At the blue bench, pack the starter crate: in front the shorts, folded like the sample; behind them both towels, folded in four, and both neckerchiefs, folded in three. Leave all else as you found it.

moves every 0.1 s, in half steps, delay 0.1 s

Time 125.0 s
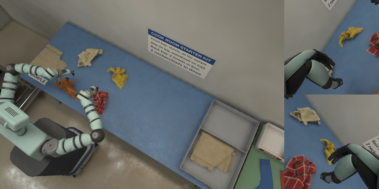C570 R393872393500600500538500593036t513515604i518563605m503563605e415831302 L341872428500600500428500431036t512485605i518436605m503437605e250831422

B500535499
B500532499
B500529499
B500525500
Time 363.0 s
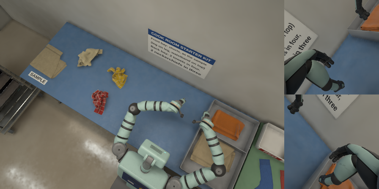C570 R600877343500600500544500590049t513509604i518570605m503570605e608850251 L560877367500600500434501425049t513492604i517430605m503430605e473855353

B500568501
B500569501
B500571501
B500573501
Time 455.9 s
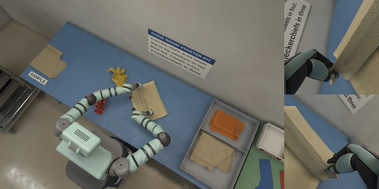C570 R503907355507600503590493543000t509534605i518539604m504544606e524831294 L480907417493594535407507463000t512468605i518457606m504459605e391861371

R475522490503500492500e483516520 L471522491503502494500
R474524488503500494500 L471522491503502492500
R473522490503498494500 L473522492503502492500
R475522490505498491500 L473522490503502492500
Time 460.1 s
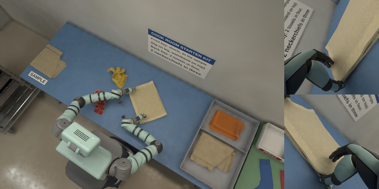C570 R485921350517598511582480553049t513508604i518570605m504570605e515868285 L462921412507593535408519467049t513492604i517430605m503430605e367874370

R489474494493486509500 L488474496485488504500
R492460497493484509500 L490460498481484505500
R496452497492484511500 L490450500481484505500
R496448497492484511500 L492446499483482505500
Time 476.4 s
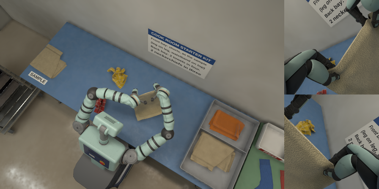C570 R516861391501600505469495595002t511526604i518539604m502542607e534859308 L479860379501600503508503400001t513472604i518459605m502459606e407827370

R503442482502502502500 L500444486504504501500
R502448486504504503500 L497448493504508501500
R504450490506510501500 L498450500506510501500
R505452493508516501500 L498452510508516499500
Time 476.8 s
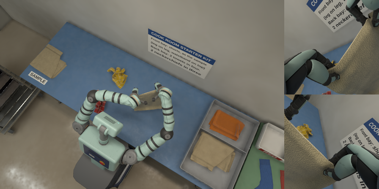C570 R518847387498600507472492596002t511526604i518539604m502542607e531851307 L480847377500600507503507400001t513472604i518459605m502459606e409823363

R505454495508522501500 L499454520508524499500
R505456497508524499500 L499456532508526499500
R506458499510524500500 L500458538509524497500e504530537
R506460499510524500500m503484490 L502462541510524498500
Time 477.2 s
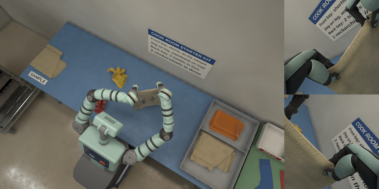C570 R520838386499599514488486598002t511526604i518539604m502542607e530847305 L481837383502599512486513402000t513472604i518459605m502459606e408826368

R506462499510524502500 L505464543510526498500
R504464501510524500500 L506466541509526497500
R504466503508524499500 L506468539509526497500
R502468502509524497500 L508468538511524496500
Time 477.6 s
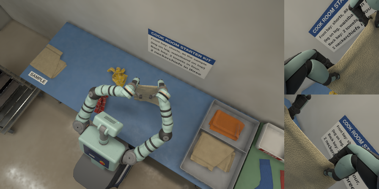C570 R521831387501598520504480598002t510526604i518539604m502542607e528844304 L483831391506598517470518406000t513472604i518459605m502459606e409830372

R501470504510526498500 L508470538511524494500
R503470507510526498500 L510472538509526493500i495525485e511526518
R503472509509524495500 L514474541509526495500
R503476509509524495500 L516478543509524495500
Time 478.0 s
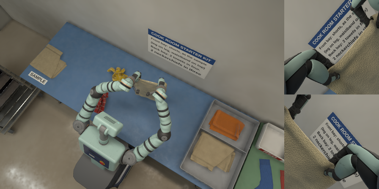C570 R523825388507596526523473594002t510526604i517539604m502542607e526840304 L486824400513597522454526415000t514472604i518459605m502459606e411834376

R501476508510524498500 L516478541509524493500t504465482
R499480506509520497500 L511482532509520495500
R499486504507514497500 L506486523507514497500
L504492511503508496500
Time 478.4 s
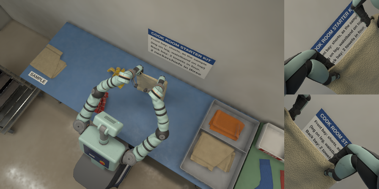C570 R524820391513594530538467586002t509526604i517539604m502542607e522837305 L490820410520595525441532426000t514471604i519458605m502459606e412836376

R498496500500502500500
L496498497
hold
hold
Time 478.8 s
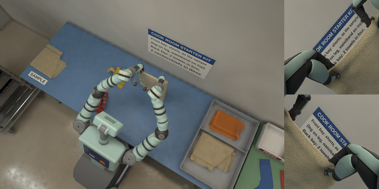C570 R524820392515594531540466585002t509526604i517538604m502542607e522837305 L491820412522594525439533428000t514471604i519458605m502459607e413836376

hold
L494498497
R497498495 L492498497
hold
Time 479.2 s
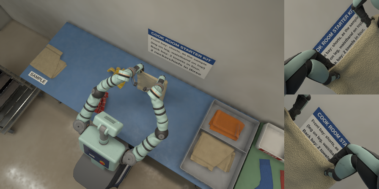C570 R524820391515594531540466585002t509526604i517539604m502542607e522837305 L491820411522594525439533428000t514471604i519458605m502459607e412836376

R496496497
hold
hold
hold
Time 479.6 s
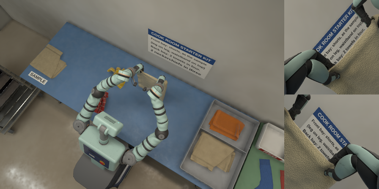C570 R524820391515594531540466585002t509526604i517539604m502542607e522837305 L490820411522594525439533428000t514471604i519458605m502459607e412836377

hold
hold
hold
hold
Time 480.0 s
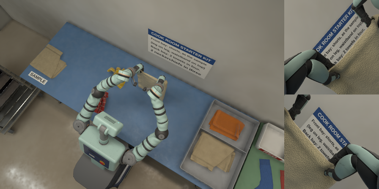C570 R524820391515594531540466585002t509526604i517539604m502542607e522837305 L490820411522594525439533428000t514471604i519458605m502459607e412836377

hold
hold
hold
hold
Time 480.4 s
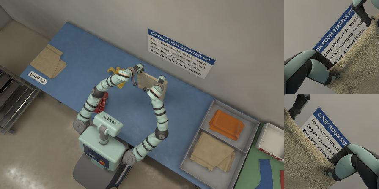C570 R524820391515594531540466585002t509526604i517538604m502542607e522837305 L490820411522594525439533428000t514471604i519458605m502459607e412836377

hold
hold
B500498500
B500493500
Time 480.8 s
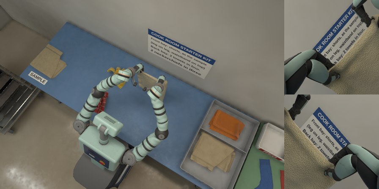C570 R524820391515594531540466585002t509526604i517538604m502542607e522837305 L490820411522594525439533428000t514471604i519458605m502459607e412836376

B500486500
B500479500
B501472500
B501466501
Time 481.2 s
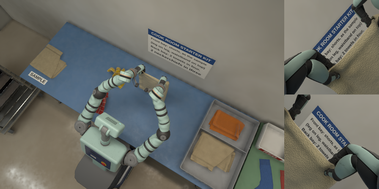C570 R528820389515594531540466585002t509526604i517538604m502542607e527837302 L494820409523594525439533428000t514471604i519458605m502459607e417836374

B501460501
B500455500
L499496496502500500500 B500449500
B501444501
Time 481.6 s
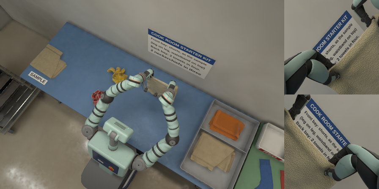C570 R545820379515594531540466585002t509526604i517538604m502542607e546837291 L512820399522594525439533428000t514471604i519458605m502459607e437836362

B501441501
L503500496 B501437500
B501434500
B501432501
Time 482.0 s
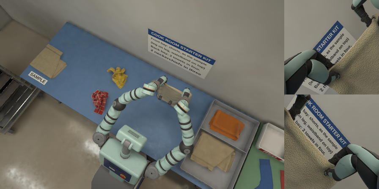C570 R569820365515594531540466585002t509526604i517538604m502542607e570837277 L535820385522594526439534428000t514471604i519458605m502459607e460836348

B501430501
B501429501
B501429500
B501429500
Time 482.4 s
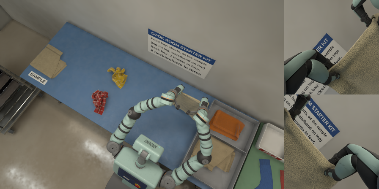C570 R592820352515594531540466585002t509526604i517538604m502542607e591837265 L559820371522594526439534428000t514471604i519458605m502459607e480836336

B501431501
B501433501
B501435501
B501438501
